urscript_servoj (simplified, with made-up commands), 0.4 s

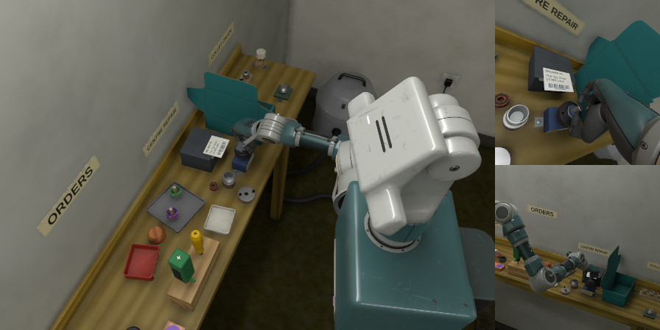R joints -28 36 28 98 17 -49 38, 348 -563 96, 7 -8 -99, 70 -71 11, 13, tips 17 27 105, 19 66 107, 7 44 66, -10 42 58, -22 41 53. Torso joints 915. Base. Camera 221 311 1185, 8 -59 -81, -99 -12 0
servoj([-0.4824, 0.6243, 0.4900, 1.7021, 0.3040, -0.8582, 0.6580])
rq_move(220)
set_thumb([0.017, 0.027, 0.105])
set_index([0.019, 0.066, 0.107])
set_middle([0.007, 0.044, 0.066])
set_ring([-0.010, 0.042, 0.058])
set_little([-0.022, 0.041, 0.053])
set_torso([0.915])
set_base([0.000, 0.000, 0.0000])

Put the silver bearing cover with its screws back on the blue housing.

servoj([-0.4496, 0.5298, 0.4962, 1.8834, 0.1394, -1.1126, 0.8311])
rq_move(217)
set_thumb([0.017, 0.026, 0.106])
set_index([0.017, 0.067, 0.107])
set_middle([0.007, 0.043, 0.074])
set_ring([-0.010, 0.042, 0.064])
set_little([-0.022, 0.040, 0.058])
set_base([0.000, 0.000, -0.0004])
